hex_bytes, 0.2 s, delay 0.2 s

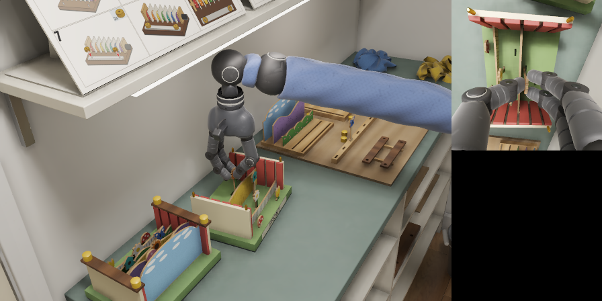R -31 645 962, -4 100 2, -89 -4 45, 0, tips 0 -12 176, 15 10 178, -15 9 178. Base. Camera 1595, -4 52 85, 100 7 0

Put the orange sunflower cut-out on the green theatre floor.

8088028167C38117E4FFF800800800800800800800800800800800800
